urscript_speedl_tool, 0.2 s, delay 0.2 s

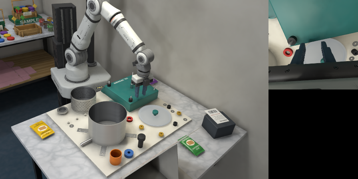R 101 762 1132, -1 100 1, 82 0 57, 37. Base. Camera 872, 5 55 84, 100 -9 0

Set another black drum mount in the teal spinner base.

speedl(in_tool([-0.208, 0.089, 0.040, 0.00, 0.00, 0.00]), a=5)
rq_move(169)
set_base([0.000, 0.000, 0.00])
